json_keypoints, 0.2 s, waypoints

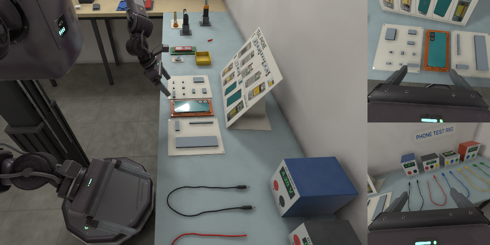R 321 -384 222, 88 -15 -46, -20 -98 -7, 110. L 382 183 111, 51 0 -86, 0 -100 0, 110. Base. Camera 412 -585 681, 4 69 -73, 100 -5 0
{"right": {"points": [216.0, -367.0, 276.8, 334.4, -320.9, 226.9, 308.5, -447.9, 217.4]}, "left": {"points": [321.1, 183.6, 214.1, 381.6, 118.2, 110.7, 382.2, 248.2, 110.6]}, "base": [0.0, 0.0, 0.000]}

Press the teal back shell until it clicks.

{"right": {"points": [216.1, -366.8, 277.0, 334.4, -320.7, 226.9, 308.4, -447.7, 217.3]}, "left": {"points": [308.6, 187.4, 220.3, 368.7, 122.6, 116.3, 368.3, 252.6, 116.4]}, "base": [-0.1, 0.0, 0.000]}
